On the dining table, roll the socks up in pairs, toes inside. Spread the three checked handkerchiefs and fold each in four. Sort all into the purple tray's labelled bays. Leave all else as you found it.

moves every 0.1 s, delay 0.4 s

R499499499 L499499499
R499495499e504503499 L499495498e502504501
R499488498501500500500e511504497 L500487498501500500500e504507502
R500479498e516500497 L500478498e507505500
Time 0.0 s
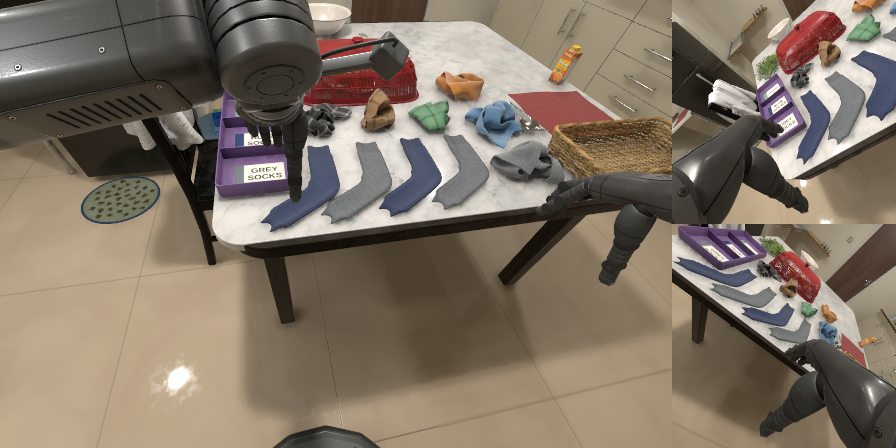C550 R583576312500600500479500598096t515488623i521606624m504606625r487607622l472604602e616501220 L484565334500600500521500402096t515512623i521394624m504394625r487393622l472396602e414529287 E487540

R500473497e516494499 L500472497e509501498
R500469498e514490500 L499470498e510498498
R499474499e511488502 L499475499e510497497
R499478500e510487504 L499479500e509495496
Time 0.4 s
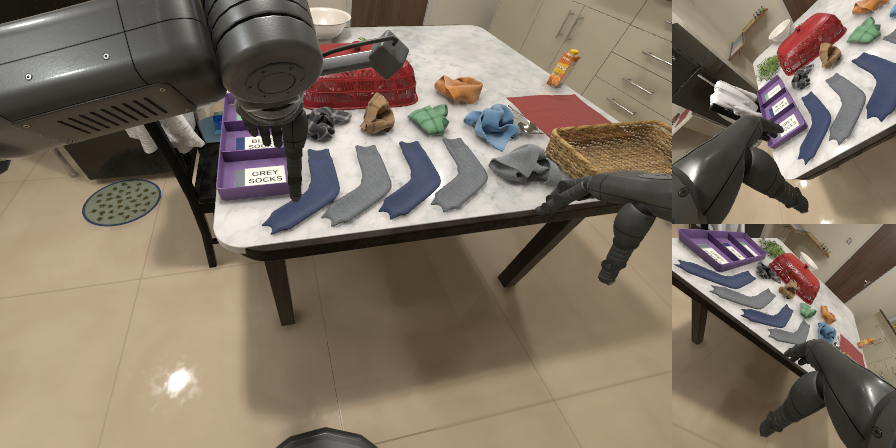C549 R582576314500600501479499598096t515488623i521606624m504606625r487607622l472604602e619506221 L484564336500600501521501402096t515512623i521394624m504394625r487393622l472396602e415535289 E487540

R499479501e510487505 L499481501e509496496
R499481501e509487506 L499483501e510499496
R499488500e508489507 L499490501e510506497
R498496500499500500500e505496505 L498497501499500500500e509511499
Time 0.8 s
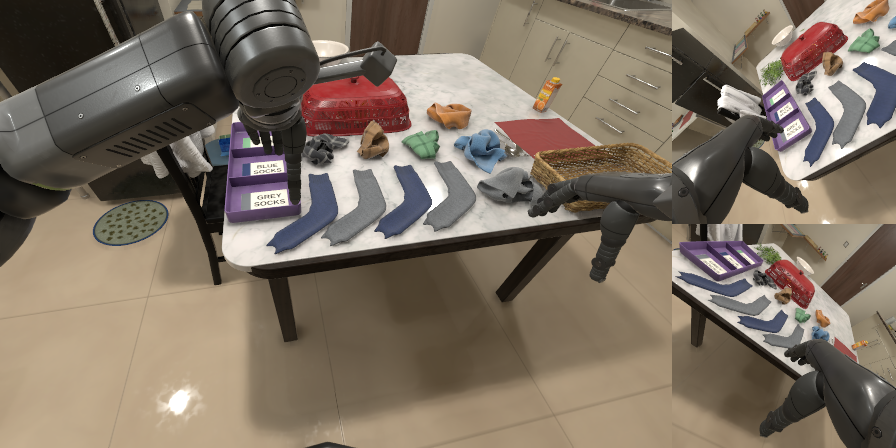C546 R581576319500600501479499598096t515488623i521606624m504606625r487607622l472604602e622513227 L482565341500600501521501402096t515512623i521394624m504394625r487393622l472396602e416544294 E487540

hold
L499501500
hold
hold
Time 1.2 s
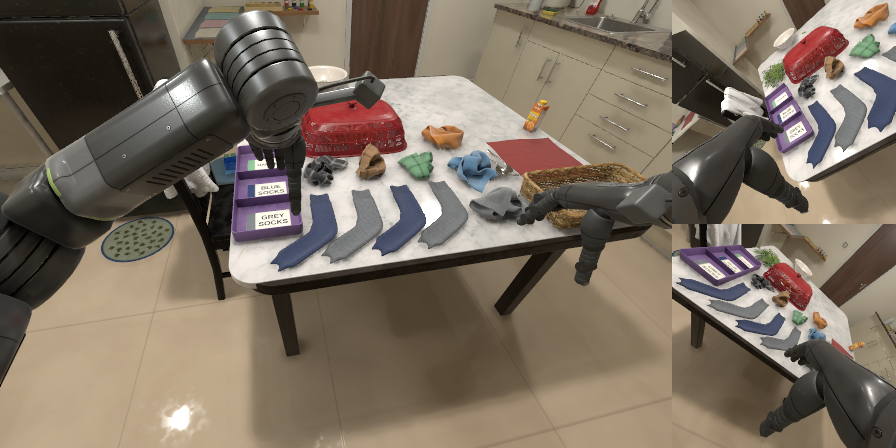C544 R580581325500600501479499598096t515488623i521606624m504606625r487607622l472604602e625518234 L481569347500600501521501402096t515512623i521394624m504394625r487393622l472396602e419554297 E487540

L488502490501505500500t500499500i500501500m500502500r500502500l500501501e481497494
L477506482501510500500t500495501i500502501m500501500r500505500l500503502e461493486
L470509478500512500500t500482504i500510503m500507501e451490480
L471509477499512499500t500495501i500506501m500505500r500503500e456495479
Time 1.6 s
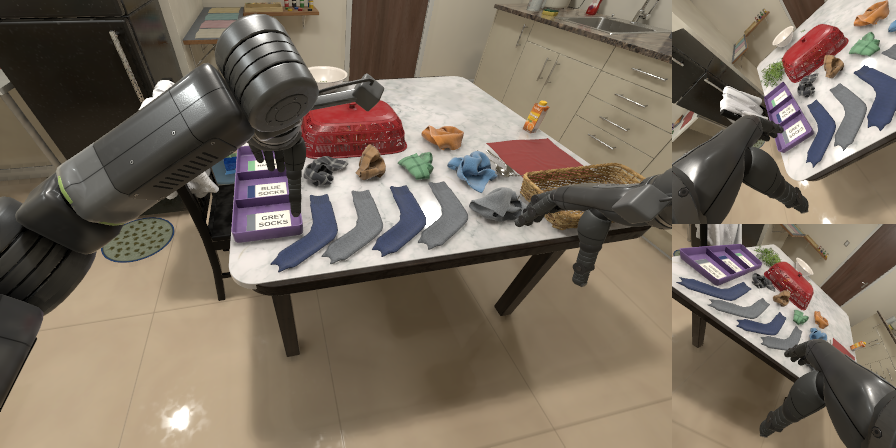C544 R580581324500600500479500598096t515488623i521606624m504606625r487607622l472604602e625517235 L481570346500600500521500402096t515512623i521394624m504394625r487393622l472396602e420556297 E487540

L472509477499512499500i500503500m500504500r500503500l500503501
L473509478500512500500t500499500m500499500r500504500l500503502
L472509478500512500500t500485501i500503500m500502500r500504500l500503501
L472509478500512500500t500498499i500496498m500504499r500504500l500499500
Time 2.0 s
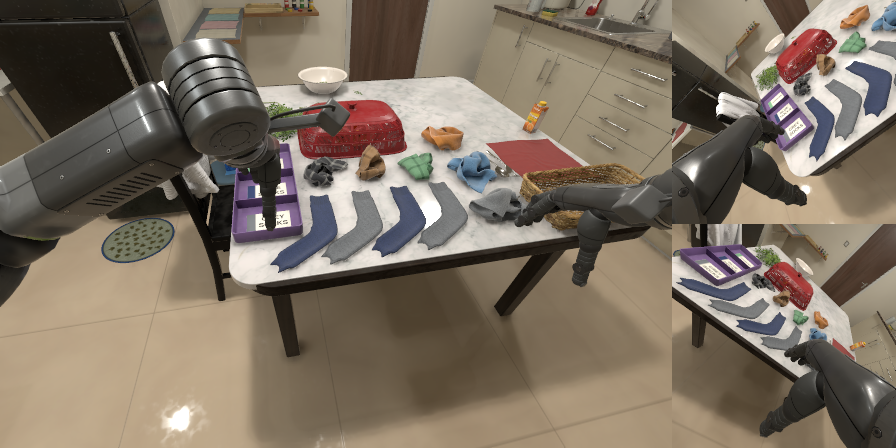C544 R580581324500600500478500598096t515488623i521606624m504606625r487607622l472604602e625517235 L471573339500600500506500400084t515500626i521402627m504399626r488398622l472399604e403554290 E487540

L472509478500512500500t500502499i500499498m500504500r500504500l500499500
L472509478500512500500t500504498i500499497m500505500r500505500l500504502
L472509479499512500500i500503498m500505500l501503501
L472510479499512500500t500494500i500496500m500503500l501505502
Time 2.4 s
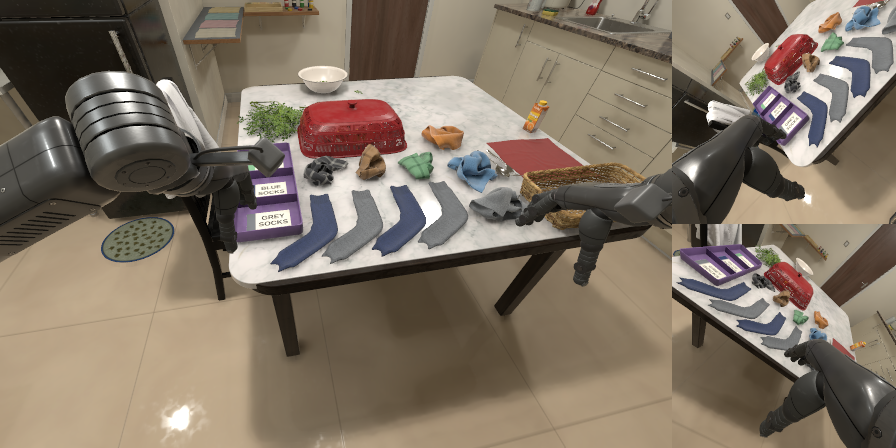C544 R580580324500600500479500598096t515488623i521606624m504606625r487607622l472604602e625517235 L460577330500600501489501401074t515494626i521409628m504402625r488403622l472402605e388559279 E487540

L472509479500512500500t500498500i500501500m500502500r500502500l500502501
L472509478500512500500t500496500m500505500r500505500l499504501e474502456
L472509478500512500500i500508499
L471510479500512500500t500496500i500503499m500505500r500505500l500504501
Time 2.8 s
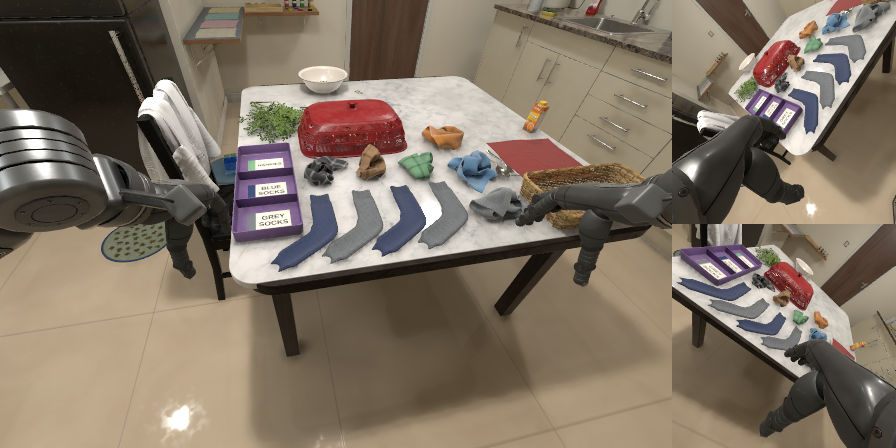C544 R580580325500600500479500598096t515488623i521606624m504606625r487607622l472604602e625517235 L450580322500600500474500403075t515498624i521408626m504407625r488408622l473406607e379562269 E487540

L472510479500512500500i500504500m500505500
L472510479499512500500t500494500m500502500r500505500l500504500
L473509479499512500500t500484499i500508500m500504500
L472509480500512499500t500496500i500505500m500504500r500504500l500503500
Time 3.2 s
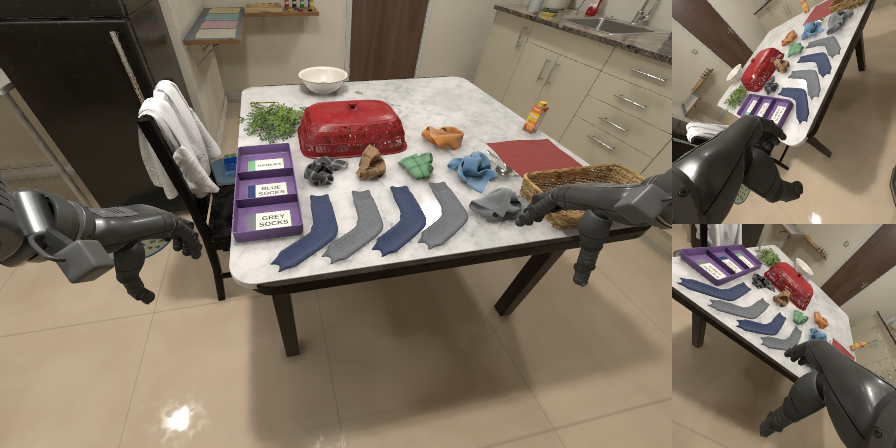C544 R580580325500600500479500598096t515488623i521606624m504606625r487607622l472604602e626517235 L439585314500600501458501409066t515493624i521412625m504412625r488412622l472411609e368563252 E487540

L472509480500512500500t499500500i500505500m500505500r500503500l500503500
L472510479500512500500t500495500i500504500m500502500r500505500l500505500
L472510479500513500500t501484497i500508499m500503499
L474509481500512500500t500499500i500502500m500504500
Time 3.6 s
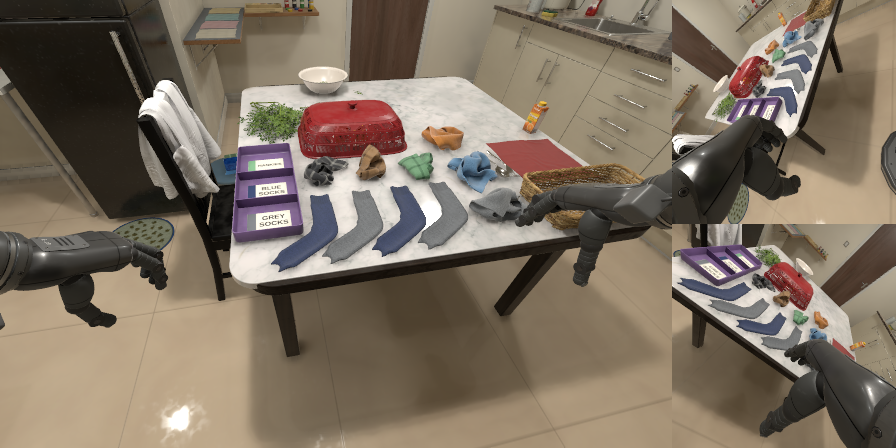C544 R580580325500600500479500598096t515488623i521606624m504606625r487607622l472604602e626517235 L426590304500600501441501419049t515482624i521419625m504417625r488418622l472416609e362561228 E487540

L483505488t500506501
R500500501
hold
hold
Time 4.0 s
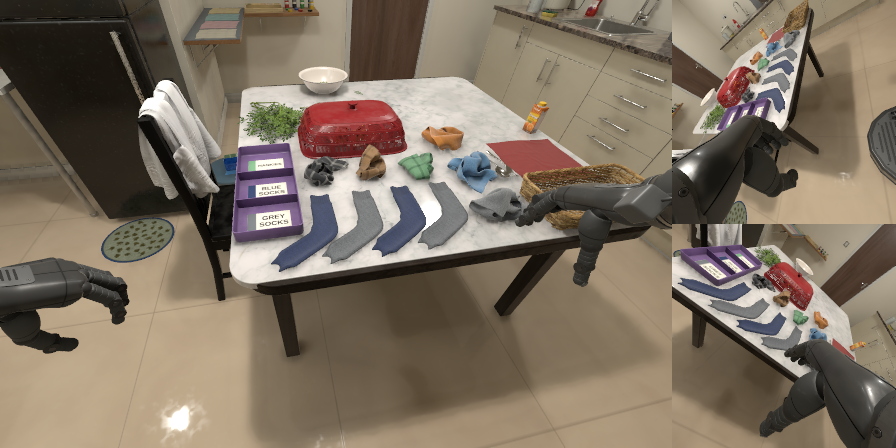C544 R580580325500600500479500598096t515488623i521606624m504606625r487607622l472604602e626517235 L416593296500600501429501429036t516474623i521425625m504421625r488422622l472420609e361557215 E487540

hold
hold
L500500502500501500500
hold
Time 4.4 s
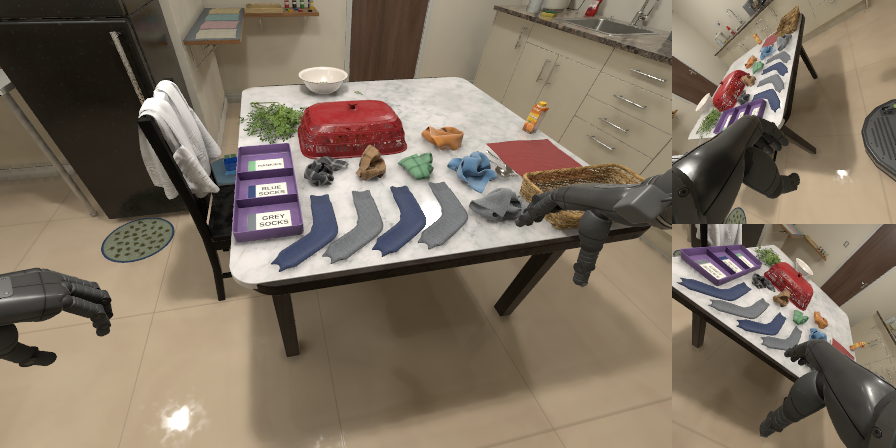C544 R580580325500600500479500598096t515488623i521606624m504606625r487607622l472604602e626517235 L414594294500600501427501432044t515483625i521423625m504423625r488423622l472421609e361554210 E487540

hold
hold
hold
R500500501
R500501503500498500500e503506503
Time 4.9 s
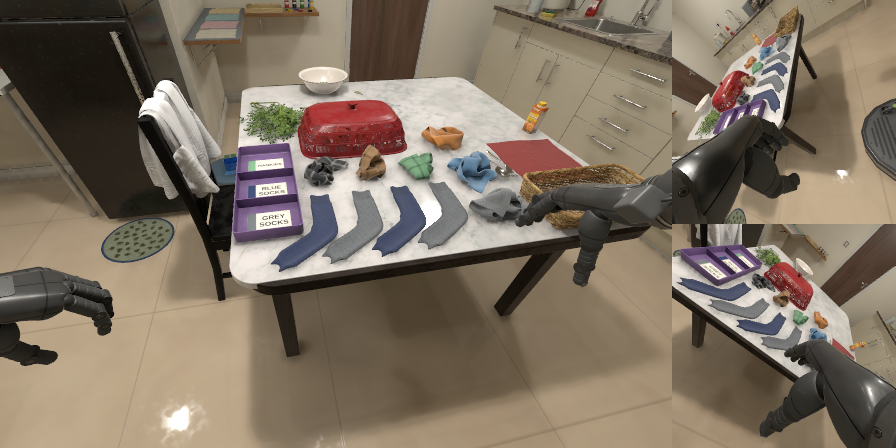C544 R580580325500600500479500598096t515488623i521606624m504606625r487607622l472604602e626517235 L414594294500600501426501433045t515483625i521423625m504423625r488423622l472421609e361554211 E487540

R501503506499496500500e506513507
R501505509499494501500e508520511
R500508512498492501500e510525515
R498510514498489501500e510529520
R495512516497486501500e510535525
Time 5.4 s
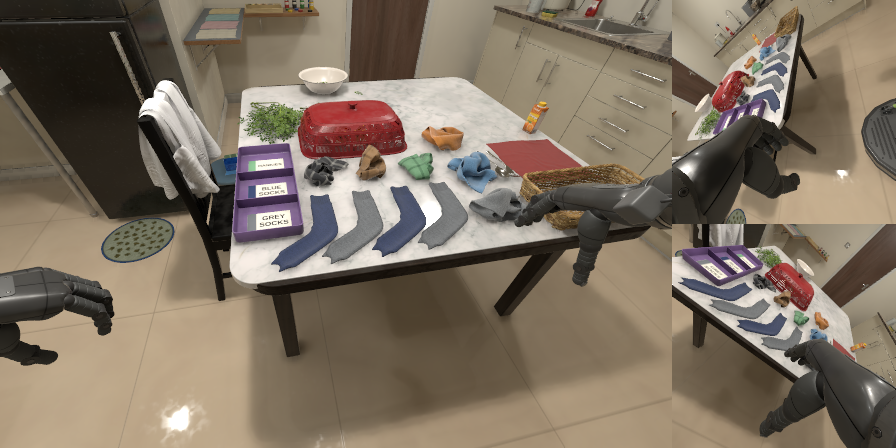C544 R580581326500600500476500597096t515488623i521606624m504606625r487607622l472604602e627520236 L414594294500600501426501433045t515483625i521423625m504423625r488423622l472421609e361554211 E487540

R491513518497483501500e508539531
R485514519497479501500e505540536
R479515520497476502500e500539542
R474514520498474502500e495536544
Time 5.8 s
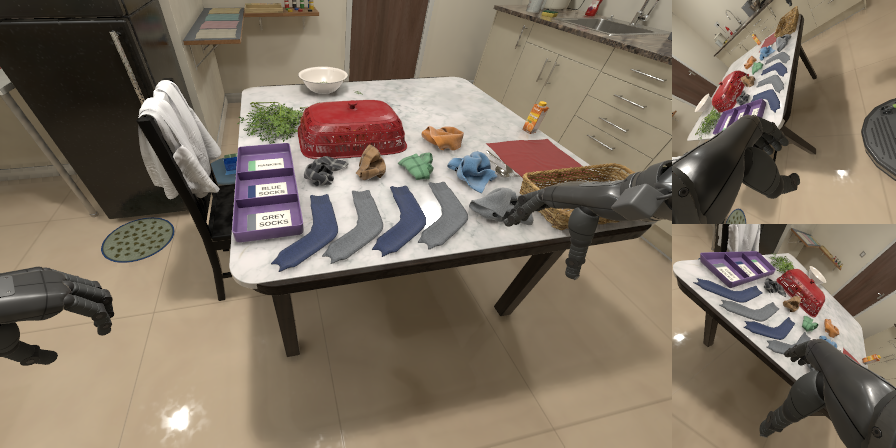C544 R580585331498600496462503592096t515488623i521606624m504606625r487607622l472604602e631532244 L414594294500600501426501433045t515483625i521423625m504423625r488423622l472421609e361554211 E487540

R469512520499471501500e491536547
R464509519501469501500e485530549 L499500500
R461506517501468501500e480524549
R459503515502468501500e476519548
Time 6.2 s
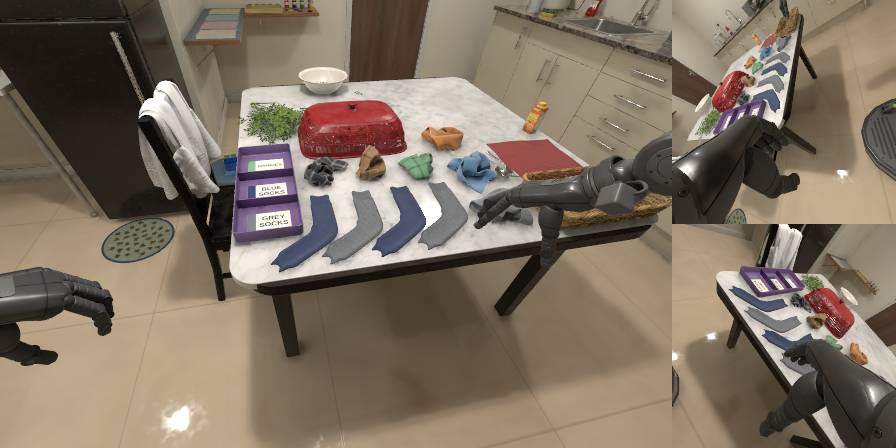C544 R573591337498600492437505578096t515488623i521606624m504606625r487607622l472604602e632544256 L414594294500600501426501433045t515483625i521423625m504423625r488423622l472421609e361554211 E487540

R459501512503469501500e473514546
R461498510504470501500e473510540
R463495508504472501500e473505536
R467495506503476501500e474502531
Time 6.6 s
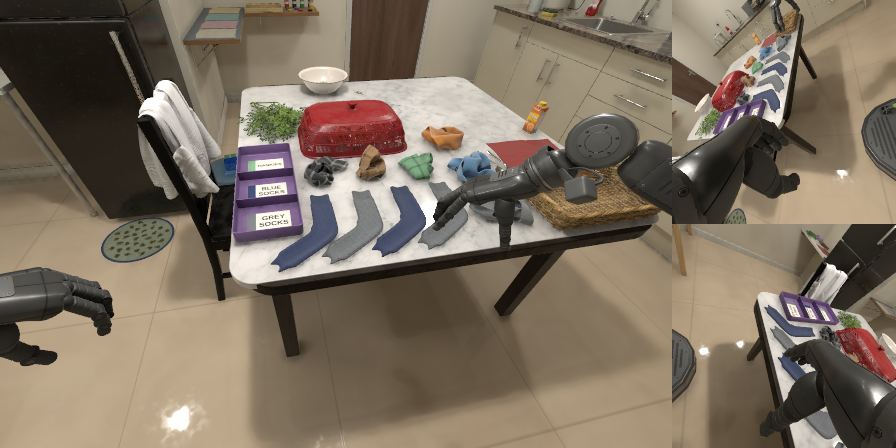C544 R556594346500600492407503538096t515488623i521606624m504606625r487607622l472604602e623559281 L414594294500600501426501433045t515483625i521423625m504423625r488423622l472421609e361554210 E487540

R473495504503480501500e478499525
R479495502503484501500
R486496501502489501500
R493497500
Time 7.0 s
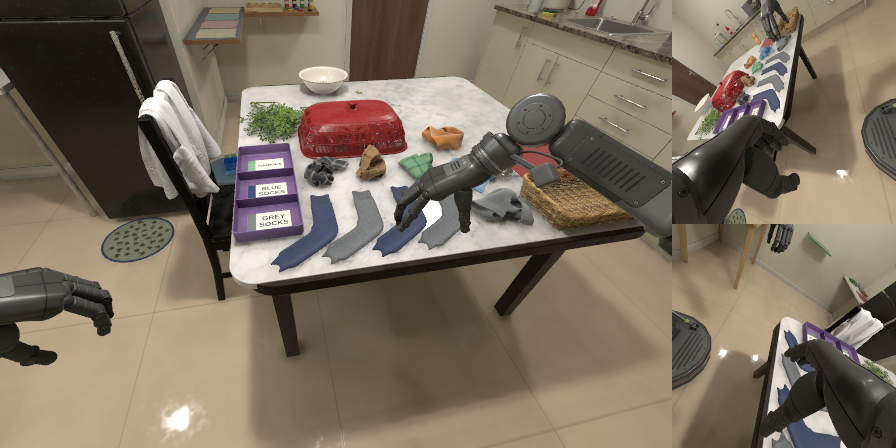C544 R543594349501600497400501503096t515488623i521606624m504606625r487607622l472604602e615561293 L414594294500600501426501433045t515483625i521423625m504423625r488423622l472421609e361554210 E487540

R498498500500498500500
hold
hold
hold
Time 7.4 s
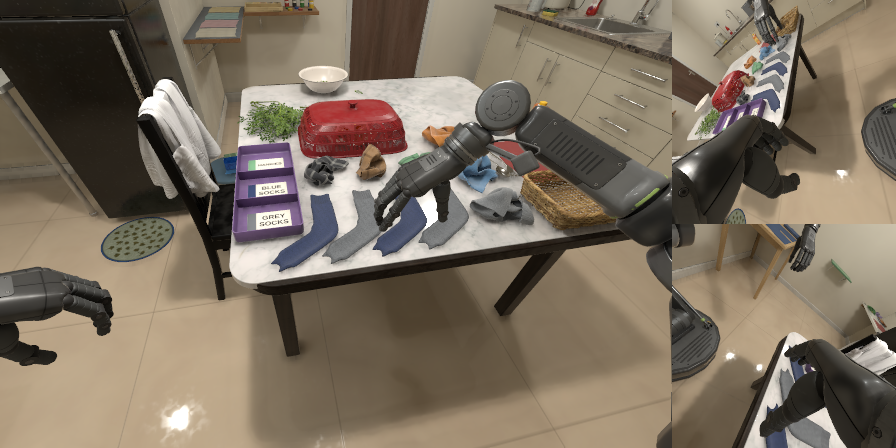C544 R535592350500600500402500482096t515488623i521606624m504606625r487607622l472604602e607561302 L414594294500600501426501433045t515483625i521423625m504423625r488423622l472421609e361554210 E487540

hold
hold
R501499499
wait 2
R500499499
B502498500
B507492500
B514484500
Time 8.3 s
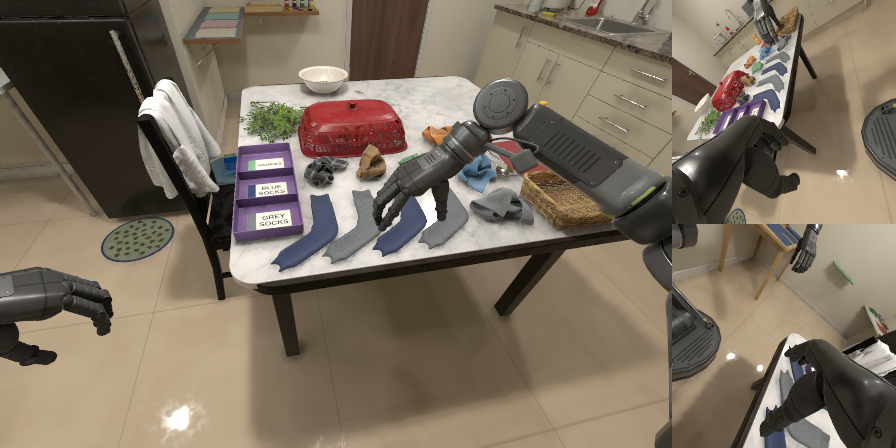C544 R535592350500600500402500482096t515488623i521606624m504606625r487607622l472604602e607561302 L414594294500600501426501433045t515483625i521423625m504423625r488423622l472421609e361554210 E487540

B521476500
B528469500
B532464500
B537460500
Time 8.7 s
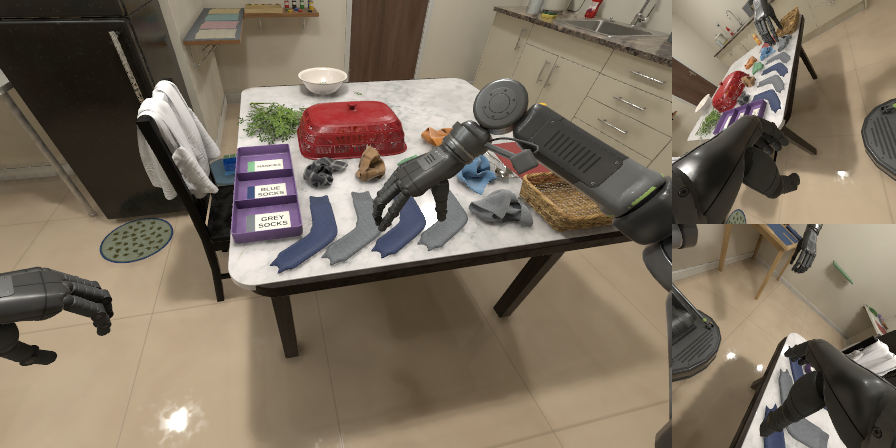C543 R535591350501600500402501482096t515488623i521606624m504606625r487607622l472604602e607561302 L414594294500600501426501433045t515483625i521423625m504423625r488423622l472421609e362554210 E487540

B540455500
B542453499
B544451499
B545450500
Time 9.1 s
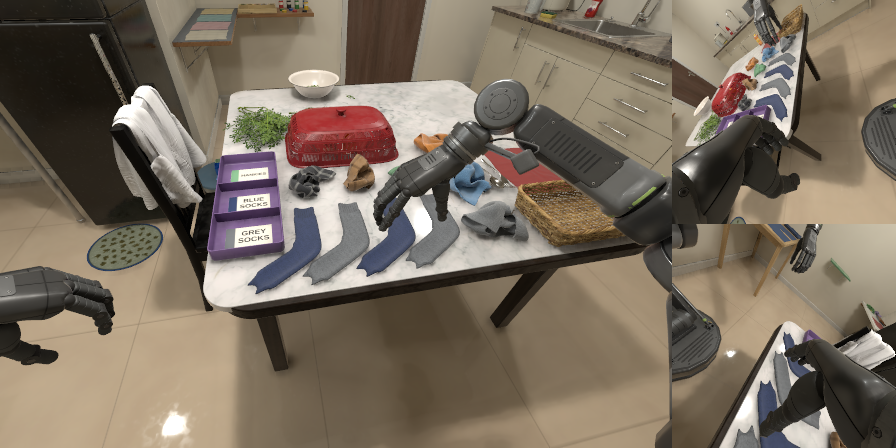C544 R535592350500600500402500482096t515488623i521606624m504606625r487607622l472604602e607561303 L414594294500600501426501433045t515483625i521423625m504423625r488423622l472421609e361554211 E487540

B544451500
B542453500
B540455500
B536460500
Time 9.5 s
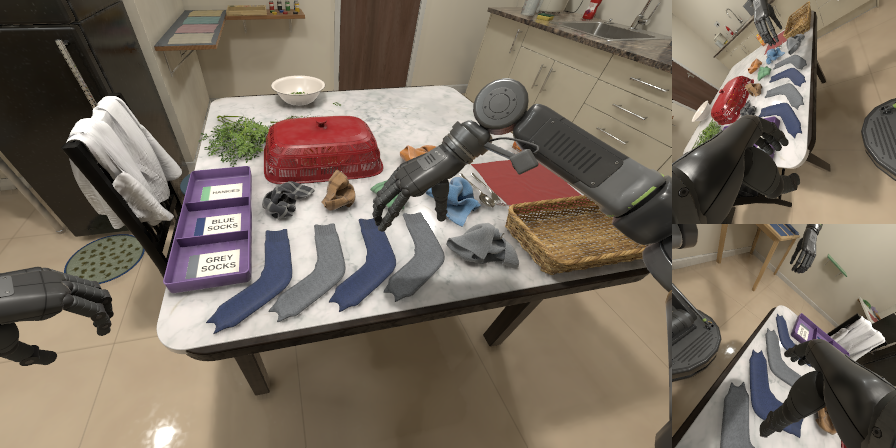C544 R535592350500600500402500482096t515488623i521606624m504606625r487607622l472604602e605561299 L414594294500600501426501433045t515483625i521423625m504423625r488423622l472421609e359554207 E487540

B532464500
B527470500
B521477500
B515483500
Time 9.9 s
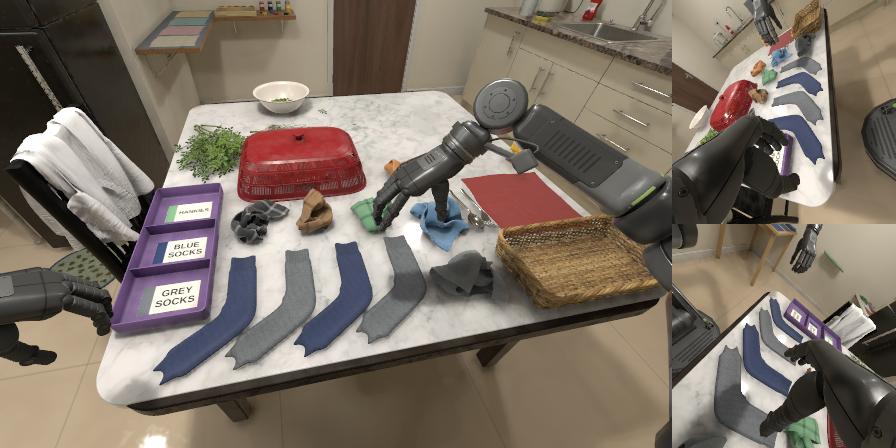C544 R535592350500600499402500482096t515488623i521606624m504606625r487607622l472604602e607561302 L414594294500600501426500433045t515483625i521423625m504423625r488423622l472421609e361554209 E487540

B508491500
hold
hold
hold
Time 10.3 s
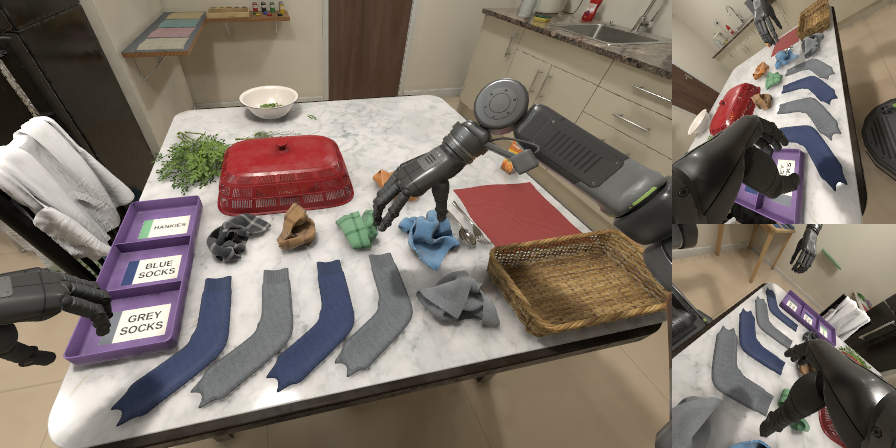C544 R535592349500600499402500482096t515488623i521606624m504606625r487607622l472604602e606561301 L413594293500600501426500433045t515483625i521423625m504423625r488423622l472421609e361554209 E487540

hold
hold
hold
hold
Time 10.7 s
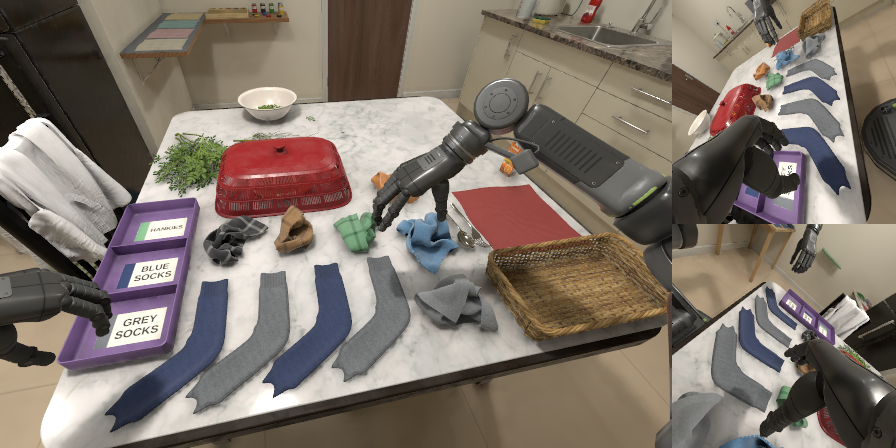C544 R535591350500600500402500482096t515488623i521606624m504606625r487607622l472604602e607561302 L414594294500600501426501433045t515483625i521423625m504423625r488423622l472421609e362554210 E487540

hold
E501501
E514514
E535534
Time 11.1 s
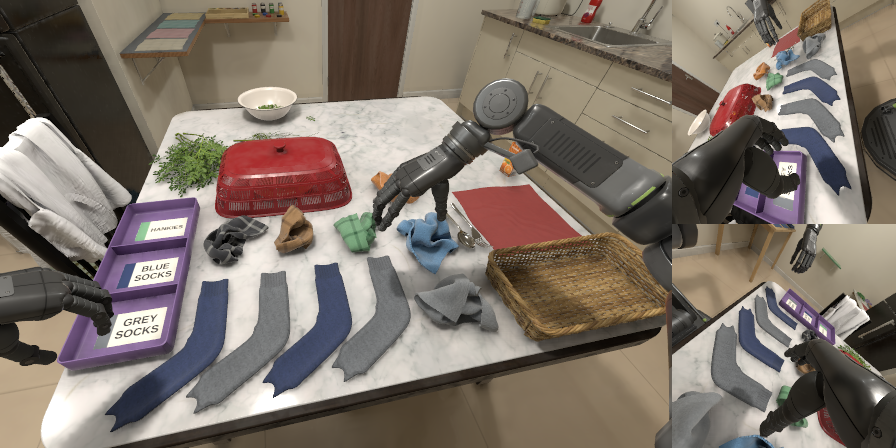C544 R535592350500600500402500482096t515488623i521606624m504606625r487607622l472604602e607561302 L414594294500600501426501433045t515483625i521423625m504423625r488423622l472421609e361554210 E487540

E551549
E549546
hold
hold
hold
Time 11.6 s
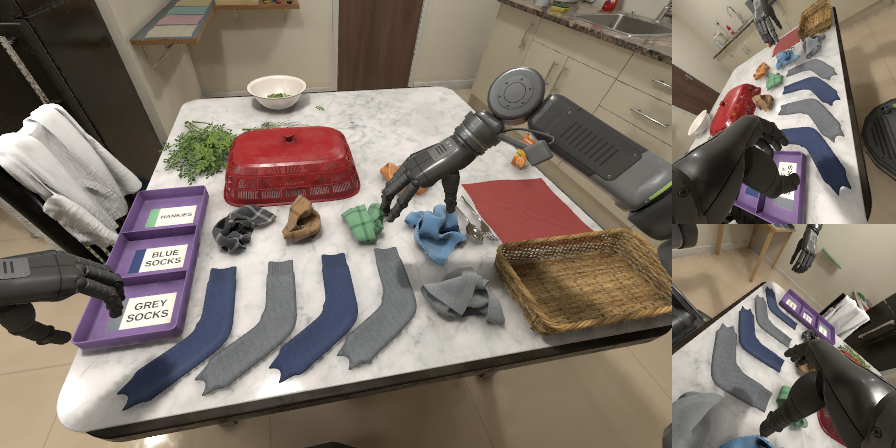C547 R541591349500600500401500487096t515488623i521606624m504606625r487607622l472604602e611560297 L417593299500600501423501437045t515483625i521423625m504423625r488423622l472421609e360553218 E490543

hold
hold
hold
hold
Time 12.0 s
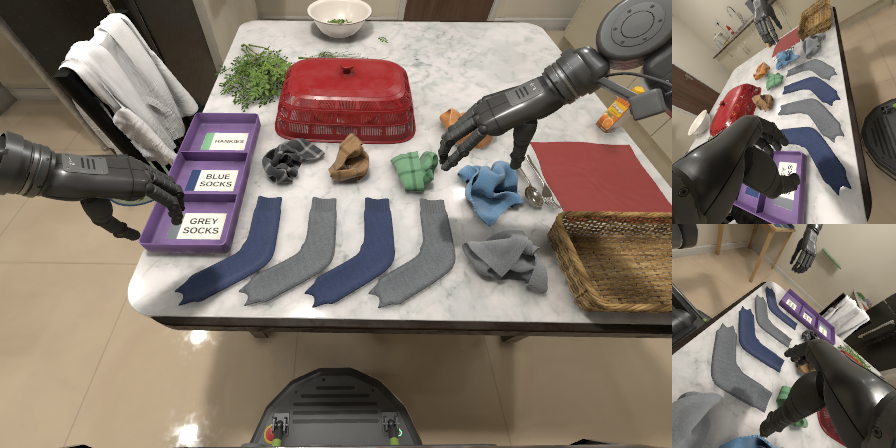C556 R560588342500600500400500503096t515488623i521606624m504606625r487607622l472604602e620557280 L430590314500600501413501450045t515483625i521423625m504423625r488423622l472421609e360550243 E500552

R480500501t500501500r500497500l500498501 L501503498500501500500i500501500
R460502503t500507502i500496501m500498500r500494500l500496502 L502507496500502500500
R450503504t500502501i500498501r500498500l500499500 L502509495500503500500
R451503504t500505501i500495501m500495500r500495500l500499501 L502509495500503500500t500499500r500501500l500501500
R453504504t500504500i500494500m500495500e478501523 L502509496500503500500
R455505504m500495500r500495500l500497502 L502509496500503500500
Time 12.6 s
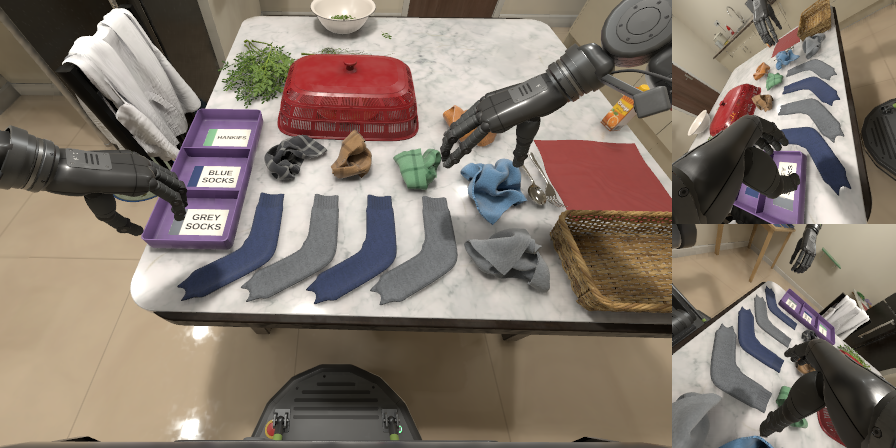C556 R555588343500600500400500504096t515489623i521605624m504606625r488605622l472603603e617558283 L430591314500600501413501452044t515483625i521423625m504423625r488423622l472421609e360550244 E500552

R456505503t500503500i500496500m500495500r500496500l500494503 L503510495500503500500m500501500
R457506503t500504500i500495500m500495500r500495500l500496502 L503510495500503500500
R459507503t500507500i500495500m500495500r500495500l501496502 L503509496500503500500
R460508503t500496499i500495500m500495500r500495500l501497501 L502509496500503500500t500499500l500501500
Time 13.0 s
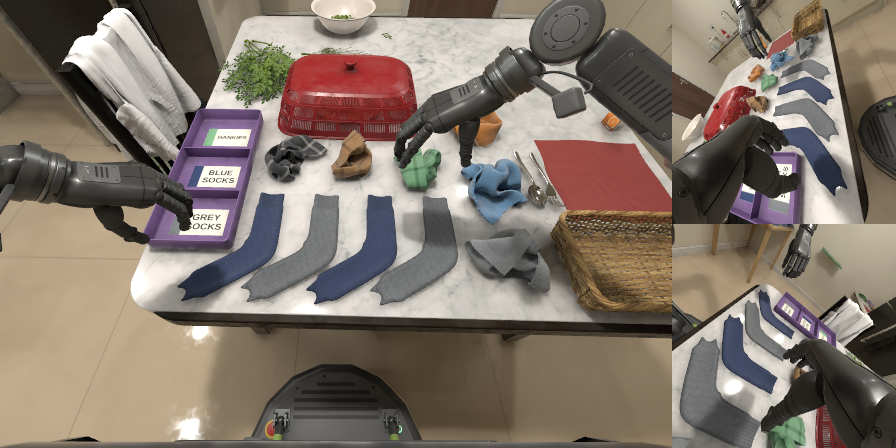C556 R538590344501600499400501504092t515493624i521599626m504601625r488599622l472602604e611559291 L431595312500600501411501455044t515483625i521424625m504423625r488423622l472421609e360550243 E500552

R462508502t500491499i500496500m500495500r500495500l500496502e475502516 L502510496500503500500i500501500
R463508502i500495500m500495500r500495500l500497501e475501515 L502510496500503500500r500501500
R465508503i500495500m500495500r500495500l500495502e475502513 L503510496500502500500
R466510502i500495500m500495500r500495500l500493501 L503510497500502500500t500499500
